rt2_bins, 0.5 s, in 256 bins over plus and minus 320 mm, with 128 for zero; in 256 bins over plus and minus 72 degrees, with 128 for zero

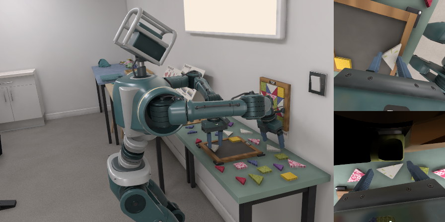R 593 -99 37, 27 5 -96, 20 -98 0, 93. L 335 -22 45, 0 0 -100, -100 0 0, 41. Base. Camera -208 -1240 628, 25 92 -29, 96 -28 -8

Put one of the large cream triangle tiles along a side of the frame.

0 128 128 123 128 128 128 39 129 128 123 128 127 127 184 128 128 128
